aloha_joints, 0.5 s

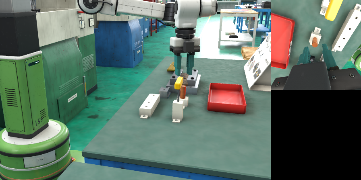R joints -22 80 82 92 -80 -98 -9, 778 -212 133, 0 0 -100, -86 -50 0, 34. Torso joints 393. Base. Camera 911 -1238 398, -28 91 -31, 96 29 -1
[-0.381, 1.398, 1.427, 1.605, -1.398, -1.715, -0.155, 0.36, 0.393, 0.000, 0.000, 0.000]

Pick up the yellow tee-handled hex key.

[-0.273, 1.451, 1.385, 1.525, -1.438, -1.749, -0.570, 0.85, 0.390, 0.000, 0.000, 0.000]
